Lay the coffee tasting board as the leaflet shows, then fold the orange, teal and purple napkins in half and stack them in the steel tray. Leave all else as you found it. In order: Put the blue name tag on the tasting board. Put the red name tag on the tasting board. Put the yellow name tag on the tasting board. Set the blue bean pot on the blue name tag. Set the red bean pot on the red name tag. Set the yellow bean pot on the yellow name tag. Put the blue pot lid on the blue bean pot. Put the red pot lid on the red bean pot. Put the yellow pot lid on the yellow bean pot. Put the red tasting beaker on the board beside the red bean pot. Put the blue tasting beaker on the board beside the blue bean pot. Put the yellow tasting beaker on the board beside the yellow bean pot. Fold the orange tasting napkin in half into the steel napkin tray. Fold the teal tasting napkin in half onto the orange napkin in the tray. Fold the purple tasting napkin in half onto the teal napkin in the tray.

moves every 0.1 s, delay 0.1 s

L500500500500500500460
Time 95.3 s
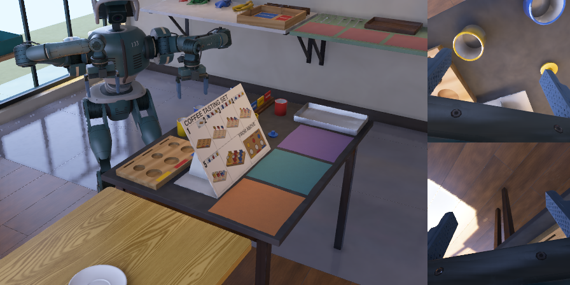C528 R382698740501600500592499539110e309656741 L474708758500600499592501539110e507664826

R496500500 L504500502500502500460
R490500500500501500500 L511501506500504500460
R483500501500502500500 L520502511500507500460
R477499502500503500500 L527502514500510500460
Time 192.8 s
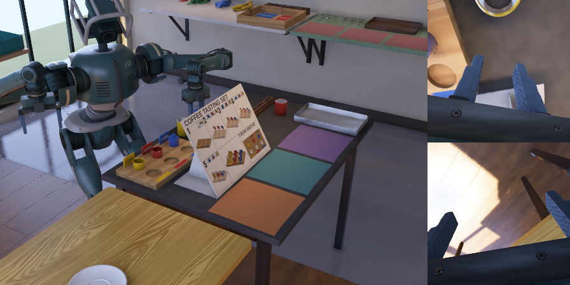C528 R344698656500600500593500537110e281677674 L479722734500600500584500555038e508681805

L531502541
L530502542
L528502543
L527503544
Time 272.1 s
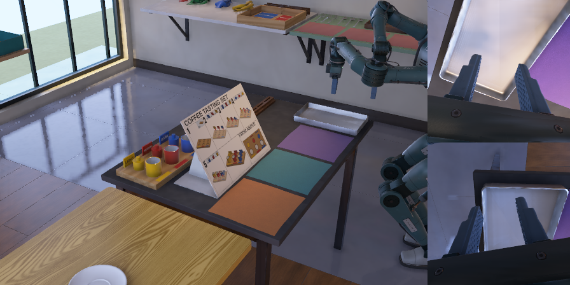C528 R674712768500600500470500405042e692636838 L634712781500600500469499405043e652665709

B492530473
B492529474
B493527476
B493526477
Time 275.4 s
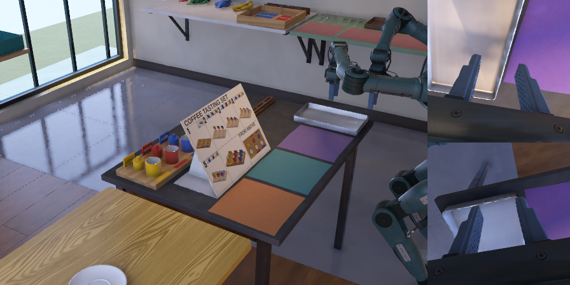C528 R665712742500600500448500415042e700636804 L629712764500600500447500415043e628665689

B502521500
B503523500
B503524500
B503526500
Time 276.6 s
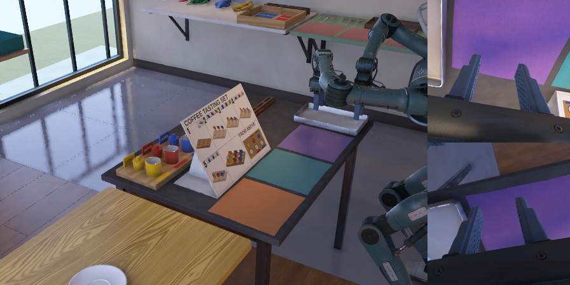C528 R643712714500600500447500415042e679636777 L607712736500600500447500415043e607665662

B504537500
B504537500
B504538500
B505539499
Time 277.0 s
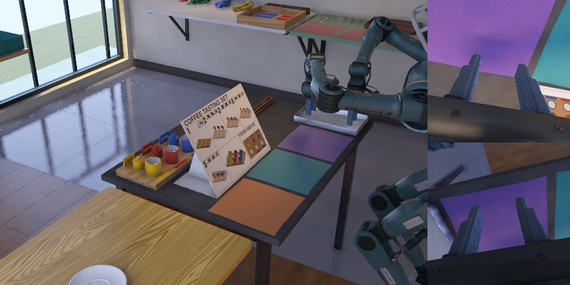C528 R634712703500600500447500415042e669636765 L598712725500600500447500415043e597665650

B505540500
B505541500
B504541500
B504541499
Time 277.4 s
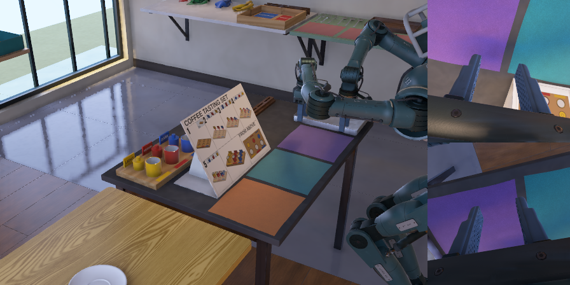C528 R622712688500600500447500415042e659636751 L586712710500600500447500415043e587665637

B505541499
B505542499
B505542500
B505541500
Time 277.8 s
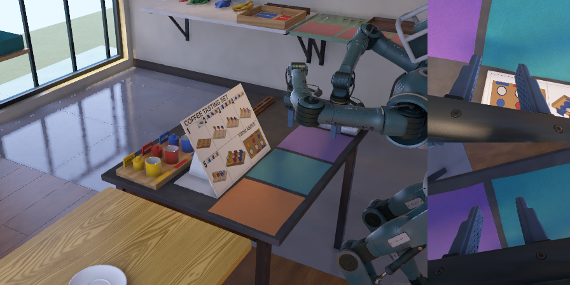C528 R611712674500600500447500415042e648636737 L575712696500600500447500415043e575665623

B505541500
B504541499
B504541499
B505540500
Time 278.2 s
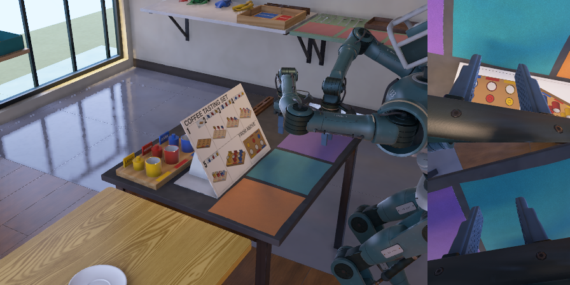C528 R600712660500600500447500415042e637636723 L564712682500600500447500415043e564665609

B505540500
B504539500
B504539499
B504538499
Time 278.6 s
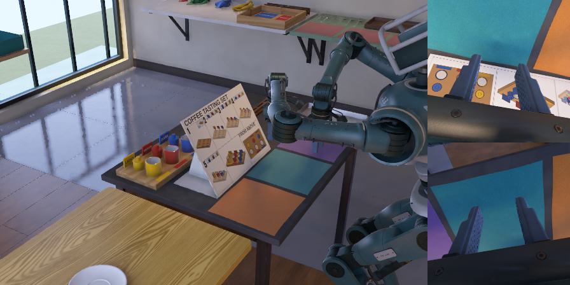C528 R590712646500600500447500415042e626636710 L554712669500600500447500415043e554665595

B505537500
B504535500
B504534500
B504534499
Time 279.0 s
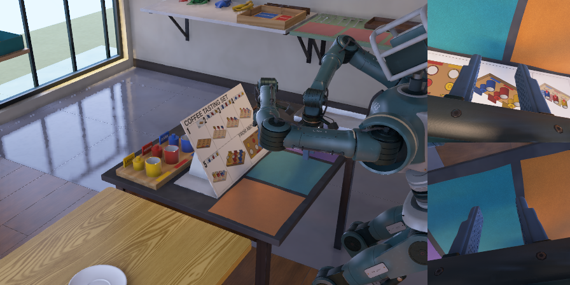C528 R581712636500600500447500415042e616636697 L545712658500600500447500415043e544665583

B504533500
B503531500
B503530500
B503529499
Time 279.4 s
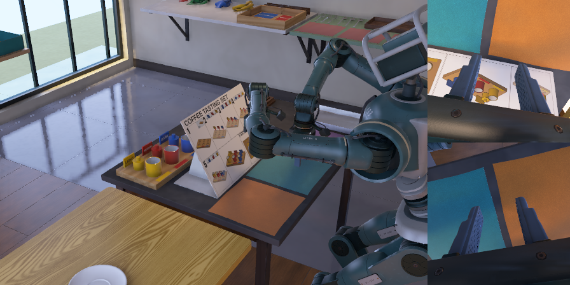C528 R571712623500600500447500415042e608636686 L535712646500600500446500416043e535665572

B503527499
B503525500
B503524500
B503522500
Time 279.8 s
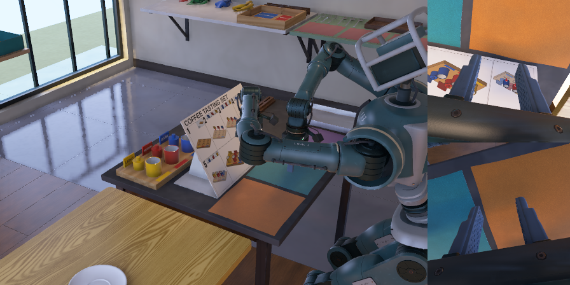C528 R564712615500600500447500415042e600636677 L528712637500600500446500416043e527665563

B502521500
B502519500
B502517500
B502515500
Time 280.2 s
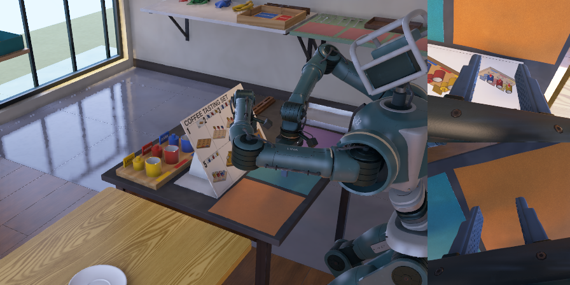C528 R559712608500600500447500415042e595636670 L523712631500600500446500416043e522665556

B502513500
B501512500
B501510500
B501508499
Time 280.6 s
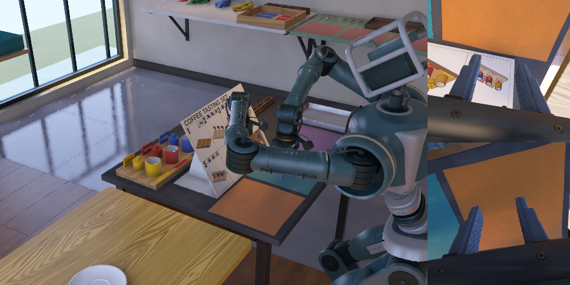C528 R555712603500600500447500415042e591636665 L519712626500600500446500416043e518665551

B501505499
B500504500
hold
hold
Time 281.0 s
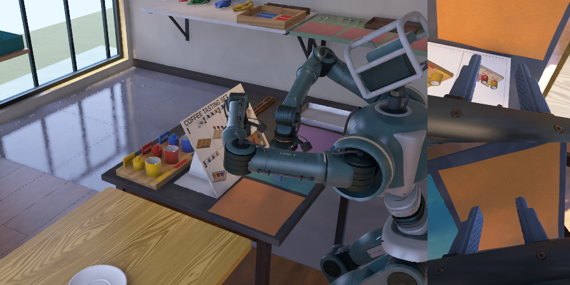C528 R554712602500600500447500415042e589636663 L518712624500600500446500416043e516665549

hold
R500507500 L500507501
R500515499 L501516500
R500524500 L501525501
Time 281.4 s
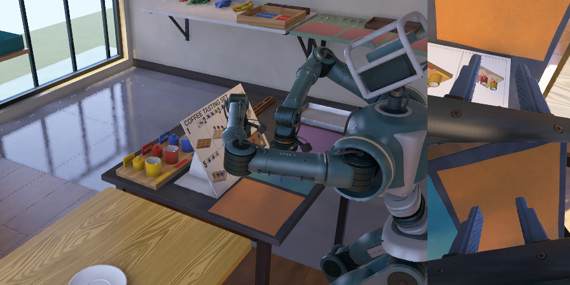C528 R554714601500600500447500415042e589637663 L518714624500600500446500416043e516665549

R500530500 L501530501
R501536499500499500500 L502536502500499500500
R501538499 L502539502
R501534500 L501535501
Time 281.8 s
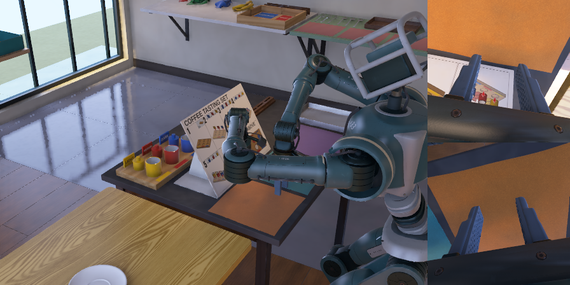C528 R554728601500600500447500415042e586643662 L519728625500600500447500415043e516672549

R500527500 L501528501
R500520500 L501520501e501507502
R500513499 L501513500e500502499
R500506500e499500497 L500506500
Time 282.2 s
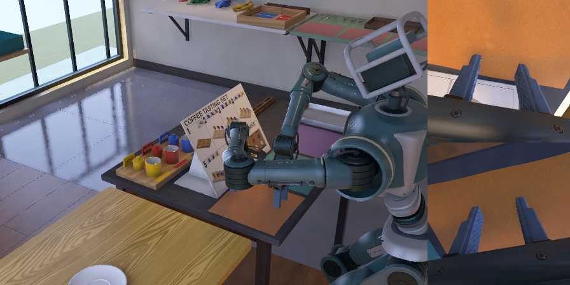C528 R554739601500600500447500415042e583650660 L519739625500600499447499415043e517678550

hold
hold
hold
R500504500 L500504500
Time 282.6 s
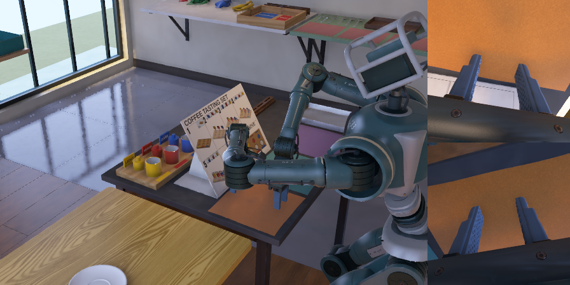C528 R554740601500600500447500415042e583650660 L519740625500600500447500415043e517677550

R500508500 L500507500
R500510500 L500510500
R500511500 L500511500
R500511500500499501500 L500511500
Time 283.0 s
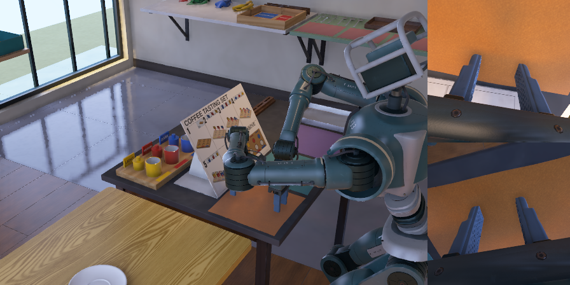C528 R554742601500600500447500415042e582651659 L519742625500600500447500415043e517679550

R499510500 L500511500
R500509500 L500509500501499500500
R500508500 L500508500
R500505500 L500505500
